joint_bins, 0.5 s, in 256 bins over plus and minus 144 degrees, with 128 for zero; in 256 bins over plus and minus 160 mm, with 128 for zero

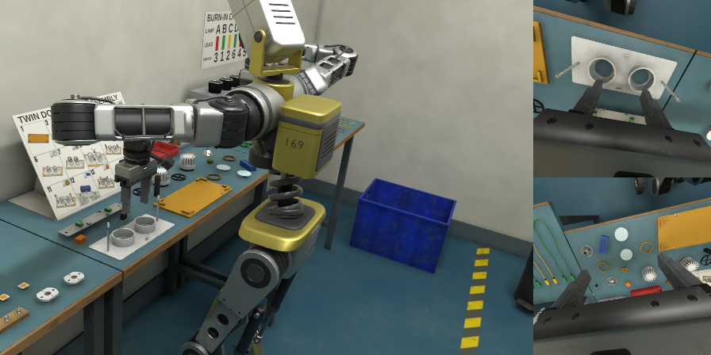R joints 46 106 -34 127 -74 93 -153, 276 -399 269, 0 0 -100, 0 100 0, 110. L joints 93 51 -113 131 -103 73 -100, 312 173 100, 1 0 -100, 2 100 0, 62. Torso joints 440. Base. Camera -421 1150 713, 33 -86 -38, -90 -41 13

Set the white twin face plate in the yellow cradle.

128 128 128 128 128 128 128 255 123 126 124 124 121 123 129 144 127 128 128 128
